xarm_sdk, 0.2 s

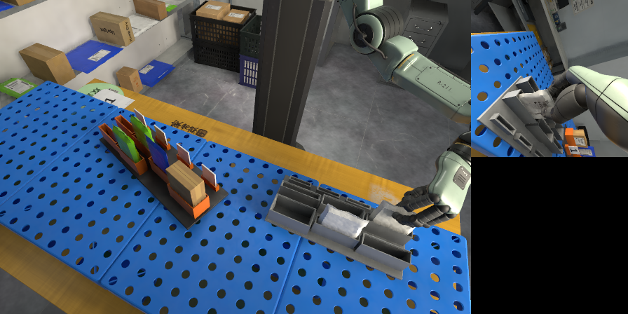R 627 393 201, 9 -52 -85, 99 -7 15, 12, tips 20 39 149, 31 70 150, 8 71 150, -13 48 80. Camera 1048 94 774, -62 -18 -76, -29 96 1
arm.set_servo_cartesian([626.7, 392.7, 200.6, 170.1, 30.1, 80.7])
arm.set_gripper_position(91)
arm.move_thumb(19.7, 39.1, 148.9)
arm.move_index(30.9, 70.2, 150.1)
arm.move_middle(8.1, 70.8, 150.1)
arm.move_ring(-13.3, 48.4, 80.3)

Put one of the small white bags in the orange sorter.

arm.set_servo_cartesian([626.7, 392.4, 200.1, 170.1, 30.1, 80.7])
arm.set_gripper_position(0)
arm.move_thumb(20.7, 52.6, 144.9)
arm.move_index(29.9, 65.7, 148.1)
arm.move_middle(7.6, 63.8, 147.2)
arm.move_ring(-13.3, 48.4, 77.8)
